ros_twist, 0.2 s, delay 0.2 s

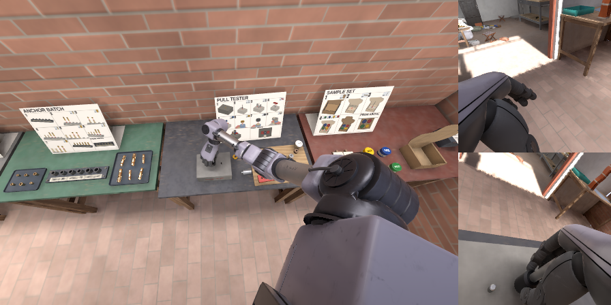R 463 -330 893, 0 0 -100, -1 100 0, 21, tips 15 29 124, 22 66 125, 5 64 125, -12 61 122, -31 63 110. L 231 326 981, 50 12 -86, 35 -93 7, 96, tips 15 12 123, 26 -105 124, 5 -106 125, -16 -106 122, -40 -102 103. Base. Head -59 63. Camera 192 -54 1748, 23 -39 -89, -86 -51 0

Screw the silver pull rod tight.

right_twist: {linear: {x: -0.001, y: 0.000, z: -0.003}, angular: {x: 0.00, y: 0.00, z: -0.88}}
right_gripper: {position: 0.004}
right_thumb: {thumb_x: 0.002, thumb_y: 0.023, thumb_z: -0.007}
right_index: {index_x: 0.000, index_y: -0.015, index_z: -0.005}
right_middle: {middle_x: 0.000, middle_y: -0.007, middle_z: -0.002}
right_ring: {ring_x: 0.001, ring_y: -0.005, ring_z: 0.000}
right_little: {little_x: 0.000, little_y: -0.005, little_z: 0.000}
left_twist: {linear: {x: 0.000, y: 0.000, z: 0.000}, angular: {x: 0.00, y: 0.00, z: 0.00}}
left_gripper: {position: 0.096}
left_thumb: {thumb_x: 0.000, thumb_y: 0.000, thumb_z: 0.000}
left_index: {index_x: 0.000, index_y: 0.000, index_z: 0.000}
left_middle: {middle_x: 0.000, middle_y: 0.000, middle_z: 0.000}
left_ring: {ring_x: 0.000, ring_y: 0.000, ring_z: 0.000}
left_little: {little_x: 0.000, little_y: 0.000, little_z: 0.000}
cmd_vel: {linear: {x: 0.000, y: 0.000}, angular: {z: 0.00}}
head: {pan: 0.00, tilt: 0.00}
